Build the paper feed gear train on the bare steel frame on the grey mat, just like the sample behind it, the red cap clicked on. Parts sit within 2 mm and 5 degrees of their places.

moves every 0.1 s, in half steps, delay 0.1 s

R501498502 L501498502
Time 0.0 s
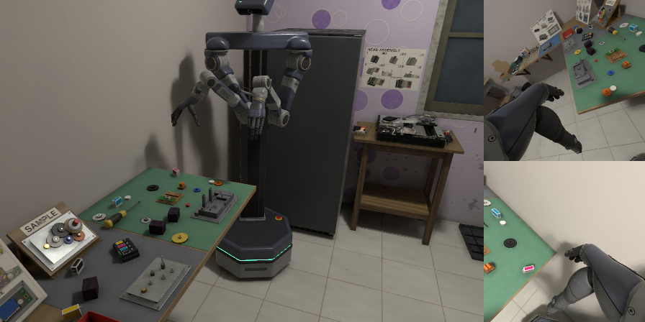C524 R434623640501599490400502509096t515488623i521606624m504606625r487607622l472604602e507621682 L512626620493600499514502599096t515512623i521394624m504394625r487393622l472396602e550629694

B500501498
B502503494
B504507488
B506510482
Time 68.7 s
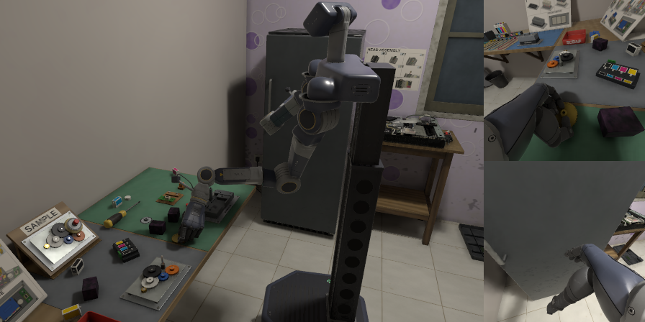C524 R580649754467585542579500562096t515488623i521606624m504606625r487607622l472604602e538624650 L448682496457590494487500599007t518469606i518436608m506457574r490460566l478461559e545643537

Lt500498500i501505500
Lt500503500i500500501
Lt500501499i500502499m500500499r500499499l500500499
Lt500499499m500500497r500500497l501500497
Li500503499
Lm500500497r500500497
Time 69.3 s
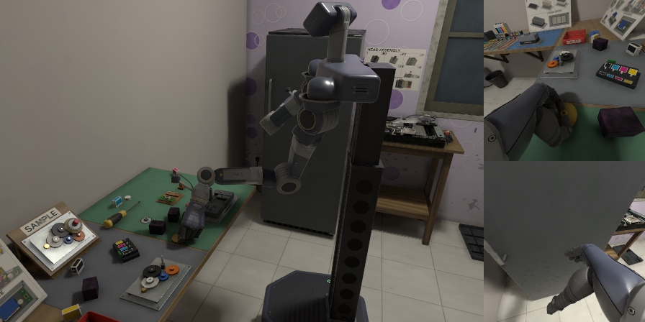C524 R580649754467585542579500562096t515488623i521606624m504606625r487607622l472604602e538624650 L448682496457590494487500599003t518467605i518441607m507457572r491460564l479461558e545643537

Lt500498500m500500497r500500497l500500498
Lm500500497
Li501503499m500500497r499499498l500499498
L501500497t500498499m500499498
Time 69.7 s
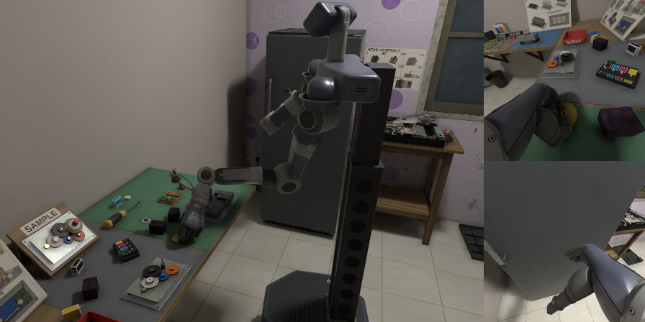C524 R580649754467585542579500562096t515488623i521606624m504606625r487607622l472604602e538624650 L448682496457590494487500599002t518466606i518441607m507457568r491460561l479461555e545643537

L501496497l500499499
L502488499i500503499r500499499l500499499
L502476499i500502499
L502460499r500499500
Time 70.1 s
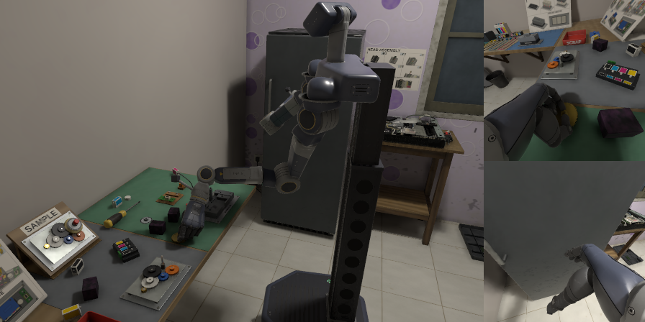C524 R580649754467585542579500562096t515488623i521606624m504606625r487607622l472604602e538624650 L448680496457590494487500599002t518466606i519442608m507456567r490459560l478459554e544643537

L501442497m500500501l501501501
L499420491r500500501
L499406479
L498412453500506500500
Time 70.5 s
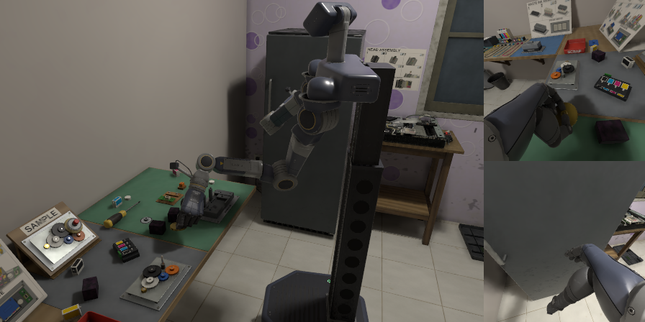C524 R580649754467584542579500562096t515488623i521606624m504606625r487607622l472604602e538624650 L448666495457590494487500599002t518466606i519442608m507456567r490459560l479460555e542641539

L494430425500512500500e461484502
L491460406500518500500e461490487
L490484394500522500500e463496472
L490498390498524501500e462498463
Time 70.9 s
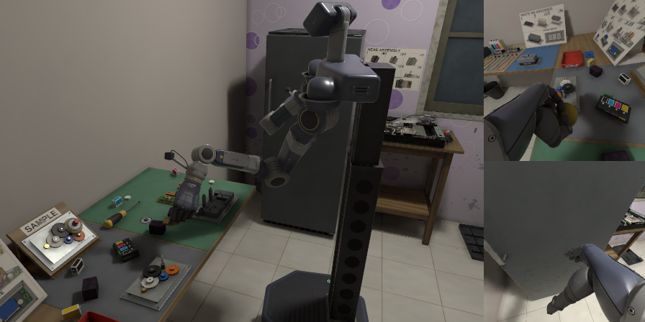C524 R580649754467585542579500562096t515488623i521606624m504606625r487607622l472604602e538624650 L446653479457590499497500600002t518466606i519442608m507456568r490459560l479460555e534638539

L489506392499524503500
L492522407499516503500
L495538427500508500500i500503499
L498546461500504500500i500504499r500500499
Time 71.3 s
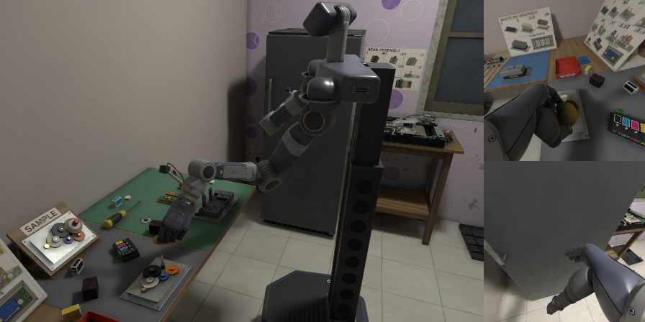C524 R580648754467585542579500562096t515488623i521606624m504606625r487607622l472604602e538624651 L443656457457590505512500599002t518466606i519442608m507456568r490459560l479460555e525637531

L501544487t500498499m500500499l500499499
L502528499
Li501503498
Lt500498499m500500501l500500501
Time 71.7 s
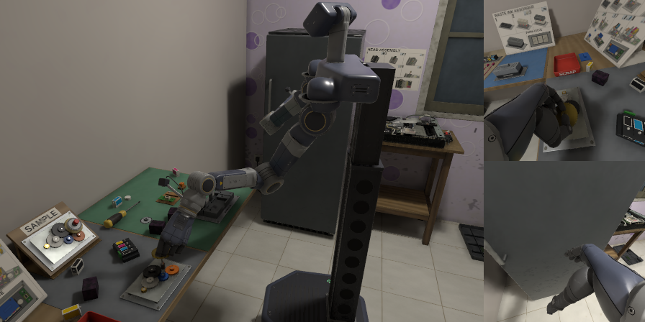C524 R580648754467584542579500562096t515488623i521606624m504606625r487607622l472604602e538624651 L443663454457590506513500599002t518466606i518442608m507456567r490459560l478459554e526638528

Lr500500501
hold
L502502499
L504504499
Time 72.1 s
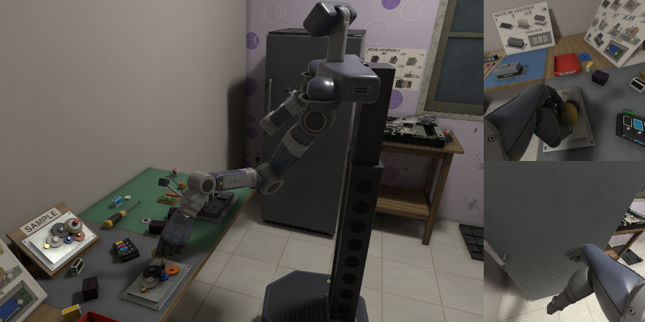C524 R580649754467584542579500562096t515488623i521606624m504606625r487607622l472604602e538624651 L443663454457590506513500599002t518466606i519442608m507456568r490459560l478459555e526638528

L504508499
L502510499
L502510499
L501510497
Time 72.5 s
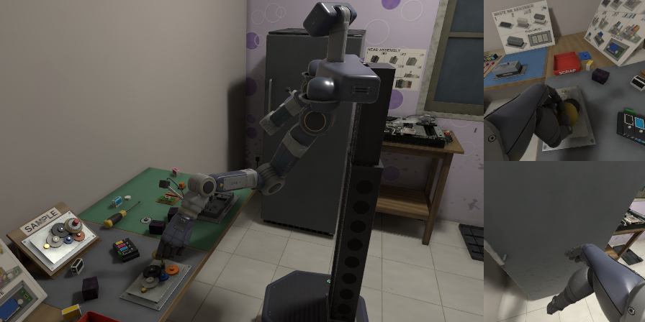C524 R580649754467585542579500562096t515488623i521606624m504606625r487607622l472604602e538624651 L443665454457590506513500599002t518466606i519442608m507456568r490459560l478459555e527639528

L501510497
L502512499
L502512499
L502512499
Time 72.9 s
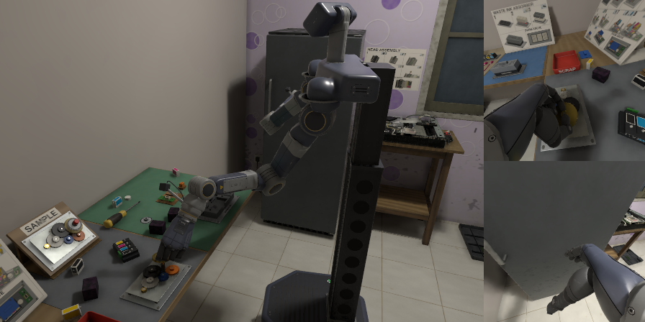C524 R580649754467584542579500562096t515488623i521606624m504606625r487607622l472604602e538624650 L443668454457590505513500599002t518466606i519442608m507456568r490459560l478459555e528639527

L502514499
L503512501
L503510501
L503510501
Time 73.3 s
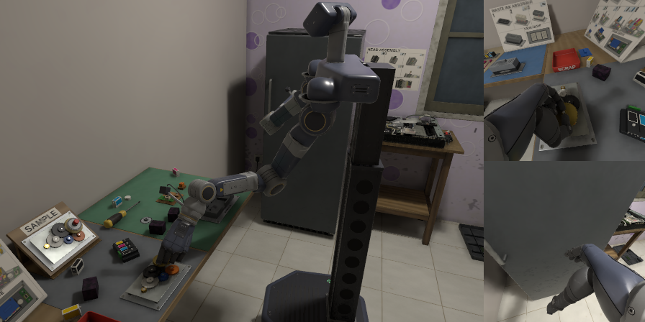C524 R579648754467585542579500562096t515488623i521606624m504606625r487607622l472604602e538624650 L443670454457590506513500599002t518466606i519442608m507456568r490459560l478459555e528640527

L502512499i500504498r500500499l501500499
L502512499m500500499
L503510501
L503508501
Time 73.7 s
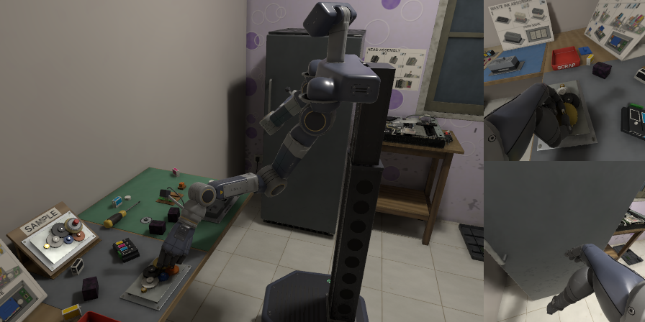C524 R580648754467584542579500562096t515488623i521606624m504606625r487607622l472604602e538624650 L443673454457590506513500599002t518466606i518442608m507456567r490459560l479459554e529640527

hold
hold
L502500499
hold
hold
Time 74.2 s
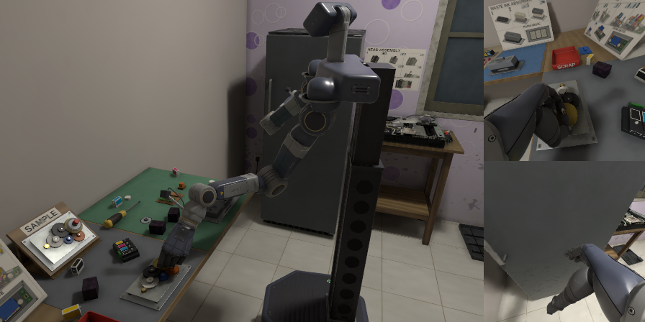C524 R580649754467584542579500562096t515488623i521606624m504606625r487607622l472604602e538624650 L443673454457590506513500599002t518466606i518442608m507456567r490459560l479459554e529640527

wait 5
Li501503499
Lt500499500i500501500
Lt500501500i500499500
Lt500502500i499498500
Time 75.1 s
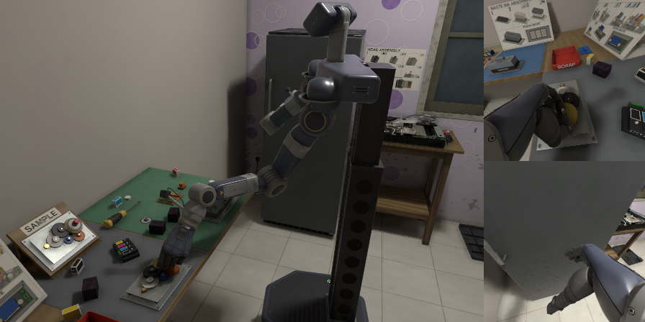C524 R580649754467584542579500562096t515488623i521606624m504606625r487607622l472604602e538624650 L443673454457590506513500599002t518466606i518442608m507456567r490459560l479459554e529640527

Lt500504500i500497500
Lt500502500
hold
Li500499500m500500503r500500502l500500502
Lt499500501m500501505r500500503
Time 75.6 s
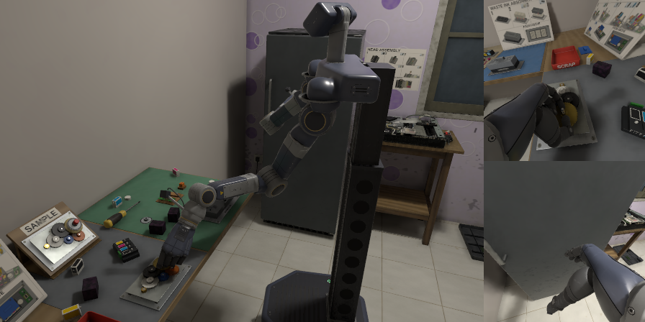C524 R580649754467585542579500562096t515488623i521606624m504606625r487607622l472604602e538624651 L443673454457590506513500599006t518468606i518438608m507456567r490459560l479459554e529640527

Lm500500505r500500504
Lm500500504l500500502
L501496497t500503500i499497500
L502478499t500504500i499496500r500500502l500500502
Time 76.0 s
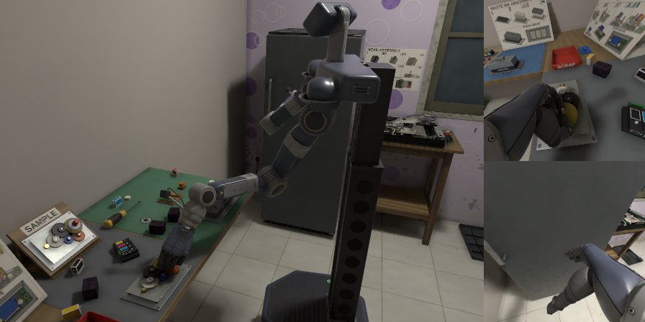C524 R580649754467584542579500562096t515488623i521606624m504606625r487607622l472604602e538624651 L443673454457590506513500599006t517468607i518438608m507456573r490459564l478459557e529640527

L501454502m500500501
L491438520500504500500l500501501
L482434538501510502500r500501501
L478450550501520502500l500501501
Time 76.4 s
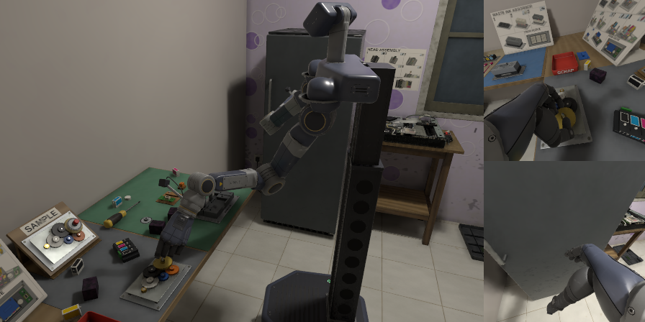C524 R580648754467584542579500562096t515488623i521606624m504606625r487607622l472604602e538624650 L441663457457590507515500599012t518472606i517434608m507456574r490459565l478460558e527639528

L476474554501532502500
L473490554503538501500
L473496554503538501500l501500501
L471498555502536503500
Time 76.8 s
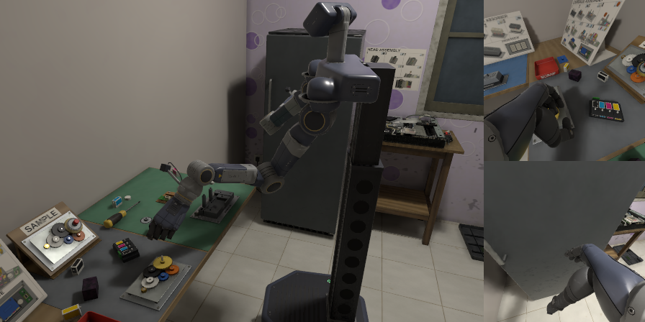C524 R580649754467585542579500562096t515488623i521606624m504606625r487607622l472604602e538624650 L436658470459589518538499593012t518472606i517434608m507456574r490460566l478461559e527638529

L472500556502536503500
L472500556501538502500
L472500556501538502500
L472498556504536502500
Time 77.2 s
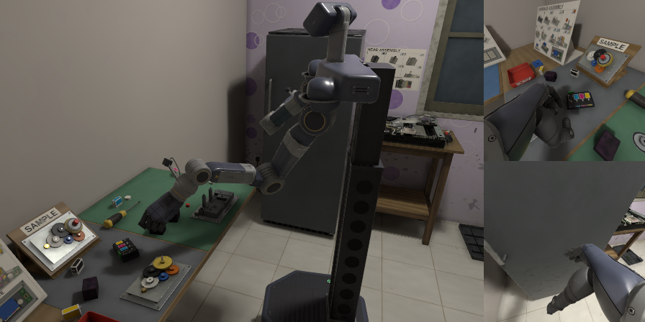C524 R580649754467585542579500562096t515488623i521606624m504606625r487607622l472604602e538624651 L429658483465589529562499578012t518472606i517434608m507456574r490460566l479461560e527639528

L471498555504536502500
L471498555502538503500
L472498556502538503500
L472500556501536502500
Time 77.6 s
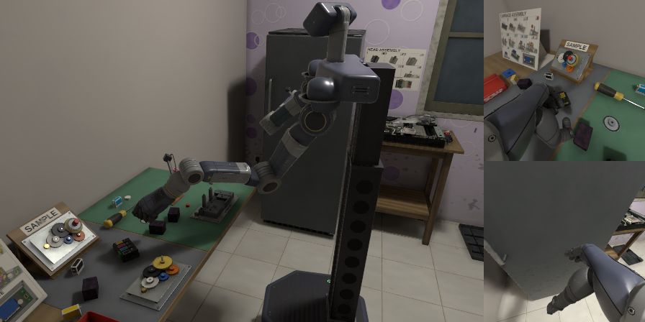C524 R580649754467585542579500562096t515488623i521606624m504606625r487607622l472604602e538624651 L423657497473588540582499558012t518472606i517434608m507456574r490460566l479461560e524637527

L471500557501536502500
L472502556502536503500e471480500
L472506556504536502500
L472520556503532501500
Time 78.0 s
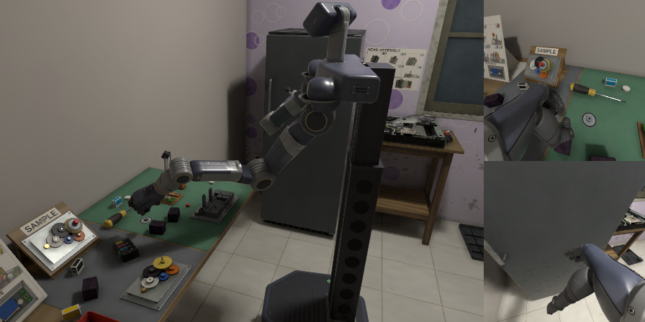C524 R580649754467585542579500562096t515488623i521606624m504606625r487607622l472604602e538624651 L417658510484587547594500533012t518472606i517434608m507456574r490460566l479461560e519634526

L473538554501526502500
L482558538501514502500
L491572520501504502500
L499568506
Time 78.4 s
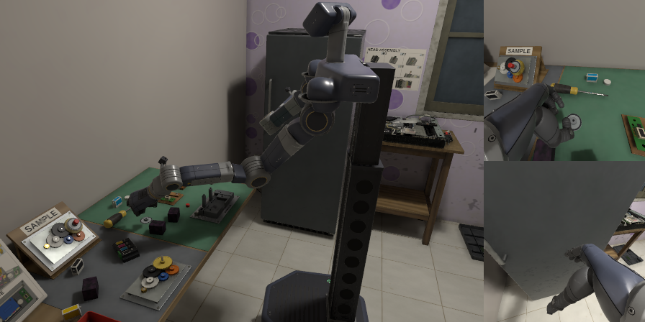C524 R580649754467585542579500562096t515488623i521606624m504606625r487607622l472604602e538624651 L412668521492587549599499517012t518472606i517434608m507456574r490460566l479461560e515631525

L502550499
L503528498
hold
hold
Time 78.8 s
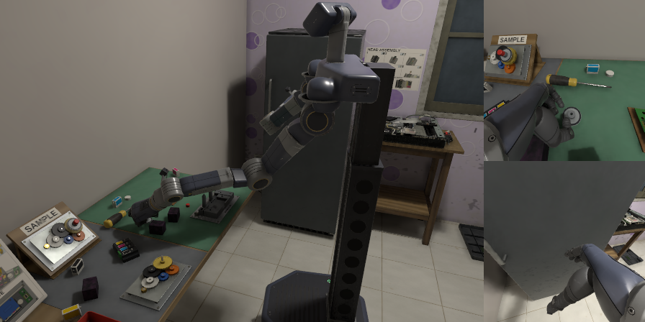C524 R580649754467584542579500562096t515488623i521606624m504606625r487607622l472604602e538624651 L412678521491586550598500517012t518472606i517434608m507456574r490460566l479461560e516632524

hold
hold
hold
L501498497
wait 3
L500506507
L497514517
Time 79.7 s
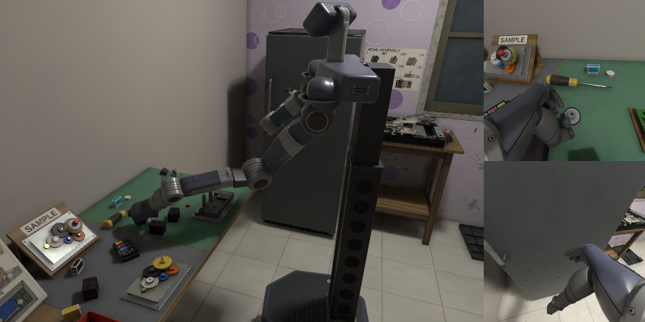C524 R580649754467585542579500562096t515488623i521606624m504606625r487607622l472604602e538624651 L412678521491586549598500518012t518472606i517434608m507456574r490460566l479461560e516632524

L498520518
L500520514
L501518509
L501512502
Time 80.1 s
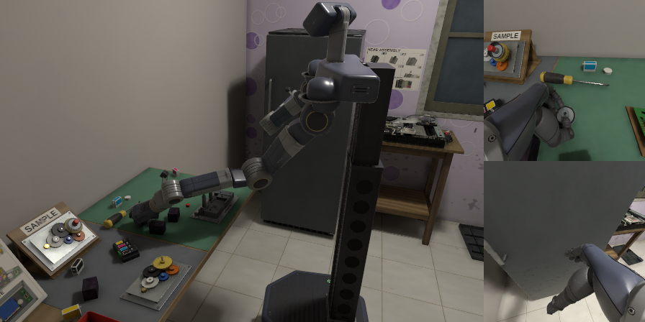C524 R580649754467585542579500562096t515488623i521606624m504606625r487607622l472604602e538624651 L411682525491586549598500518012t518472606i517434608m507456574r490460566l479461560e516632524

hold
hold
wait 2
Lt500495500i501505500
hold
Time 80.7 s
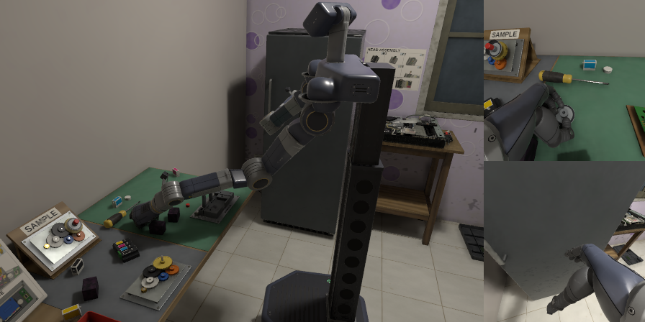C524 R580649754467585542579500562096t515488623i521606624m504606625r487607622l472604602e538624651 L411683525491586549598500518012t518472606i517434608m507456574r490460566l479461560e516632524

Li501505500
Li501505500
Lt500503500i500501500
Lt500500499i500502498m500500499r500500499l500500499
Li500502498m500500497r500500497l500500497
